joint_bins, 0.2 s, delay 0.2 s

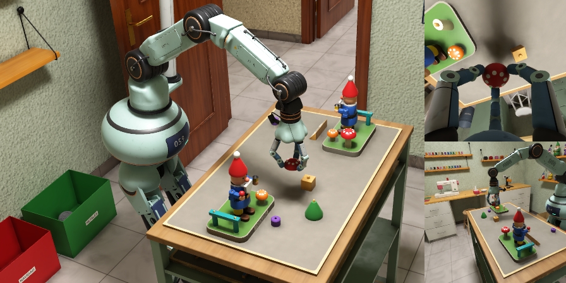R joints 14 46 66 2 62 -49, 612 -153 143, 1 0 -100, 82 57 1, 47, tips 0 -30 147, 28 16 147, -28 16 147. Torso joints 306. Base. Camera 1226 -1499 1126, -47 71 -52, 86 51 -9

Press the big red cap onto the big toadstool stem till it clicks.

141 117 160 130 108 92 58 128 128 128 128 128 128 128 128 128 128 128 128 128
